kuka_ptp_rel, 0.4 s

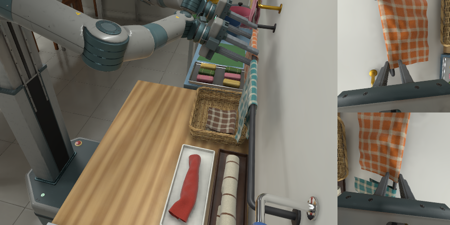R joints 73 10 -93 82 0 -72 3, 854 29 1179, 95 0 -30, 30 0 95, 32. L joints 47 34 -53 97 -2 -56 -29, 849 233 1181, 95 0 -31, -31 0 -95, 32. Torso joints 928. Base. Camera 766 -798 1616, -17 73 -67, 97 25 3

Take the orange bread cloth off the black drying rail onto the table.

R: PTP_REL {A1 -0.03, A2 -0.21, A3 0.04, A4 -0.92, A5 -0.02, A6 0.71, A7 -0.03}
R: GRIP(31.3)
L: PTP_REL {A1 0.05, A2 -0.09, A3 -0.01, A4 -0.27, A5 -0.01, A6 0.18, A7 -0.02}
L: GRIP(31.3)
